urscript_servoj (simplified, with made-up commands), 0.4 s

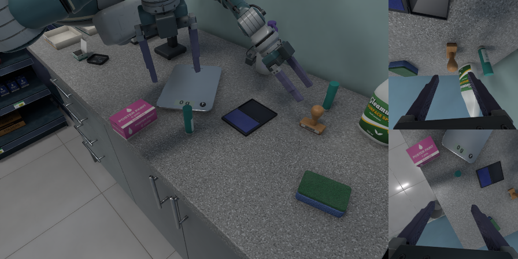R joints 91 28 -76 96 95 -98 112, 344 -73 271, -1 11 -99, 67 73 7, 80. L joints 53 37 -68 78 24 -48 55, 545 211 119, 74 1 -67, 0 100 1, 64. Torso joints 798. Camera 673 -436 569, -45 56 -69, 81 58 -6
right: servoj([1.5915, 0.4829, -1.3334, 1.6765, 1.6594, -1.7172, 1.9492])
right: rq_move(0)
left: servoj([0.9207, 0.6457, -1.1945, 1.3639, 0.4141, -0.8294, 0.9664])
left: rq_move(51)
set_torso([0.798])

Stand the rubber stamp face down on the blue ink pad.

left: servoj([0.8960, 0.6111, -1.1833, 1.3011, 0.3345, -0.7631, 1.0001])
